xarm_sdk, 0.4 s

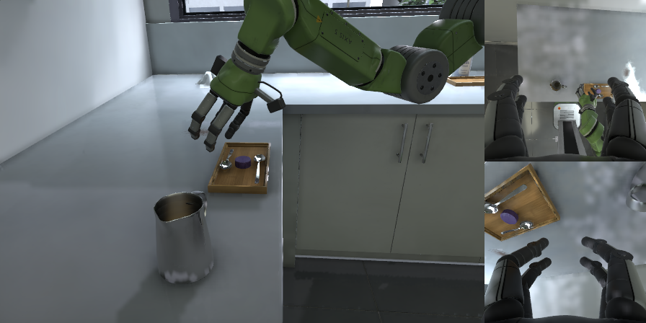R 582 -51 996, 46 -18 -87, 37 93 0, 50, tips 18 -33 147, 18 33 147, -18 32 147, -18 -32 147. L 646 110 1385, 33 -5 -94, -1 -100 5, 126, tips 18 74 147, 18 -74 147, -18 -74 147, -18 74 147. Camera 457 552 1221, 11 -90 -42, -99 -10 -3
right.set_servo_cartesian([582.4, -51.3, 996.5, 179.8, 29.8, 158.3])
right.set_gripper_position(338)
right.move_thumb(18.4, -32.8, 146.8)
right.move_index(18.4, 33.3, 147.1)
right.move_middle(-18.4, 32.3, 146.5)
right.move_ring(-18.4, -32.3, 146.5)
left.set_servo_cartesian([645.8, 109.8, 1385.3, 176.7, -19.5, 0.7])
left.set_gripper_position(850)
left.move_thumb(18.4, 74.0, 146.6)
left.move_index(18.4, -74.1, 146.5)
left.move_middle(-18.4, -74.1, 146.5)
left.move_ring(-18.4, 74.1, 146.5)

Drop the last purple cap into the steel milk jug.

right.set_servo_cartesian([568.7, -145.1, 971.5, 180.2, 29.8, 162.7])
right.set_gripper_position(339)
right.move_thumb(18.4, -33.6, 146.3)
right.move_index(18.4, 33.9, 147.1)
right.move_middle(-18.4, 32.6, 146.6)
right.move_ring(-18.4, -32.6, 146.6)
left.set_servo_cartesian([645.8, 108.9, 1385.3, 176.8, -19.5, 0.6])
